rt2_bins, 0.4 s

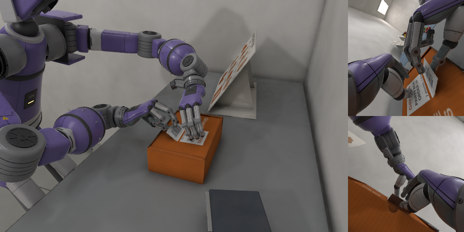R 570 5 954, 88 6 -48, 48 4 88, 9, tips 15 34 125, 23 58 125, 7 58 125, -10 42 57. L 645 -13 951, 37 -34 -87, 3 94 -35, 29, tips 14 -27 124, 21 -71 125, 4 -71 125, -12 -71 122. Base. Camera 794 -613 1336, -29 83 -47, 94 34 0

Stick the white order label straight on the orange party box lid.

0 127 128 131 128 128 128 187 128 123 127 128 129 129 128 129 129 128 127 132 128 128 128 128 128 128 126 129 130 128 128 128 128 128 128 128 128 128 128 128 128 128
